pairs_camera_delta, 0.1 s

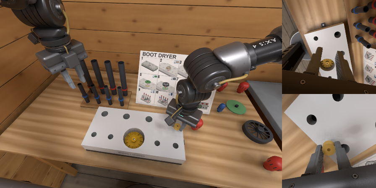R 151 131 506, 1 69 73, -82 -41 40, 25. L -216 -42 414, 0 68 73, 59 -59 55, 28. Base. Camera 578, 0 -69 -73

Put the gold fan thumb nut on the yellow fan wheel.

R: position x=-53 y=+8 z=-3 rotation rx=+0.0 ry=-4.0 rz=-3.4 grip=-25 | L: position x=+0 y=+0 z=+0 | base forward=+0 left=+0 turn_left=+0.0
